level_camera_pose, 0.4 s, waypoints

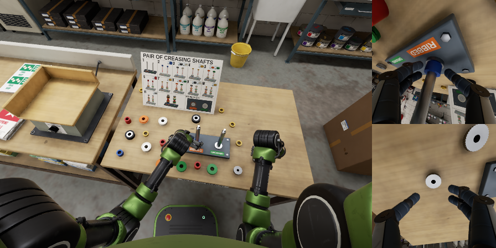R 377 776 297, 4 98 19, -97 -1 26, 56, tips 0 -37 145, 12 36 146, -12 36 146. L 51 808 390, 56 79 25, -62 20 76, 42, tips 0 29 145, 12 -29 146, -12 -31 146. Base. Head 0 58. Camera 857, 0 85 52, 100 0 0
R594694324504598519403499526056t500500500i500500500m500500500 L513702347556579525438520576042t500500500i500500500m500500500 B500500500 E500500

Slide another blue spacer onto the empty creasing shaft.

R594694324504598519403499526057m500501500 L513702348556579525438520576044t500502501m500501500
